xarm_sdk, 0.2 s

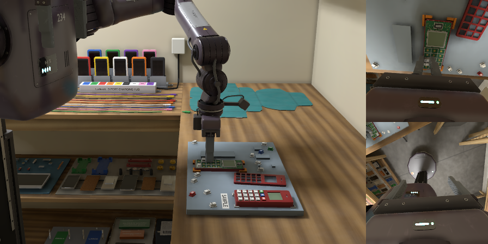R 230 -105 401, 0 0 -100, 0 -100 0, 110. L 431 245 42, -1 0 -100, 27 -96 0, 17. Base. Camera 697 -893 530, -27 91 -32, 96 29 0
right.set_servo_cartesian([229.6, -105.2, 401.0, 179.9, 0.1, 0.0])
right.set_gripper_position(850)
left.set_servo_cartesian([431.2, 245.4, 41.8, -180.0, 0.3, 15.4])
left.set_gripper_position(134)
base.move(0.0, 0.0, 0.0)

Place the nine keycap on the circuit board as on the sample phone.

left.set_servo_cartesian([431.7, 245.7, 48.0, -180.0, 0.1, 15.9])
base.move(-0.1, -0.2, 0.0)
